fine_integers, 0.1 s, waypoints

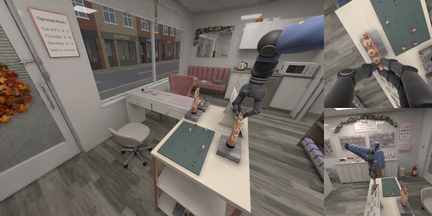R 784 -220 1096, 3 3 -100, 71 70 4, 3, tips 0 -12 175, 15 14 177, -15 12 176. Camera 140 26 1413, 83 30 -47, 34 -94 0
78380,-22027,109603,12094,28799,618,270,0,-1229,17465,1517,1381,17717,-1517,1201,17630

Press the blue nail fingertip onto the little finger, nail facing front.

78214,-22110,108509,12115,28872,515,0,0,656,16533,1517,-315,17000,-1517,-202,17075
